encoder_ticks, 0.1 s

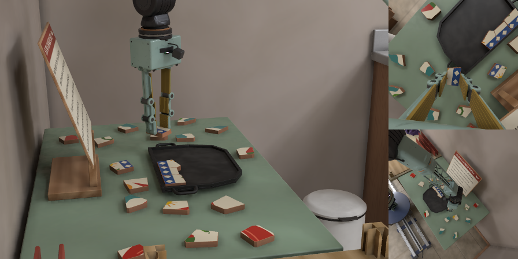R joints -3 42 100 -1 37 5, 825 32 78, 1 -1 -100, 3 100 -1, 42. Torso joints 83. Base. Camera -219 1145 539, 61 -74 -30, -77 -63 -1
2019,2529,3187,2039,2471,2103,42,83,0,0,2048

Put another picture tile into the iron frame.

2003,2514,3221,2053,2459,2329,37,83,0,0,2048
